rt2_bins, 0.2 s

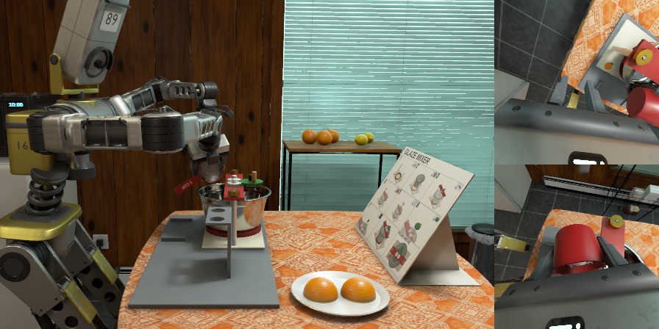R 399 82 951, -5 66 -75, 93 31 21, 78. L 383 262 974, 0 0 -100, 25 -97 0, 32. Base. Camera 473 -1291 1227, 3 98 -19, 100 -3 1

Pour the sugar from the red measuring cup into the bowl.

0 128 125 128 145 131 128 97 128 128 128 128 128 128 180 128 128 128
